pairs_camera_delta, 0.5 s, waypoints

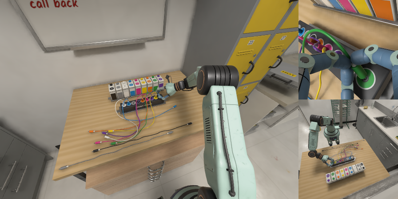R 60 -47 853, -82 25 51, 57 37 73, 4, tips 0 -4 133, 14 4 133, -10 4 131. Base. Camera 647, 0 -72 -70

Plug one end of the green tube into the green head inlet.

position x=+14 y=+9 z=-3 rotation rx=+3.1 ry=+3.6 rz=-3.8 grip=-4 thumb thumb_x=+0 thumb_y=+6 thumb_z=-4 index index_x=-8 index_y=-1 index_z=-4 middle middle_x=+3 middle_y=+0 middle_z=-2 | base forward=+0 left=+0 turn_left=+0.0
